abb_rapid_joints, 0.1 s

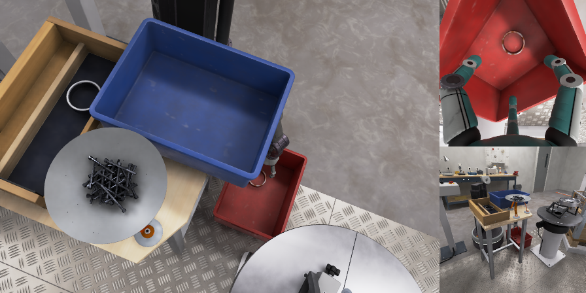R joints -21 59 94 28 -39, 435 147 232, 0 -1 -100, 50 87 -1, 101, tips 0 -57 123, 49 29 123, -50 29 124. Torso joints 65. Camera 753 -310 1647, -30 20 -93, 40 91 7
MoveAbsJ [-21.1,58.5,93.6,27.9,-38.8], vmax, fine, tool0;
g_MoveTo 100.7;
Set_thumb [0.0,-56.9,123.4];
Set_index [49.4,28.5,123.3];
Set_middle [-49.5,28.6,123.5];
Set_torso [64.9];

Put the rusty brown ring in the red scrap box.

Stop;
